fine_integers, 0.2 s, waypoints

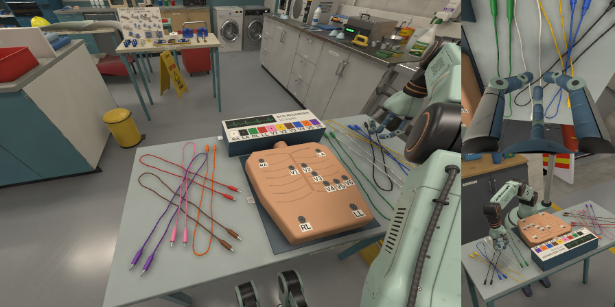R 435 -437 95, 3 6 -100, -44 -90 -6, 20, tips 0 -18 147, 15 9 146, -15 9 146. Base. Head -13 46. Camera 80 192 484, 68 -16 -72, -22 -97 0
43531,-43740,9511,-29996,6989,-279,1989,0,-1806,14690,1542,904,14631,-1548,900,14632,0,0,0,-2245,7988

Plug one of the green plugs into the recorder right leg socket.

44022,-43064,9155,-28931,8626,-586,1992,0,-1829,14700,1568,929,14644,-1572,925,14645,-11,-8,0,-2234,7992
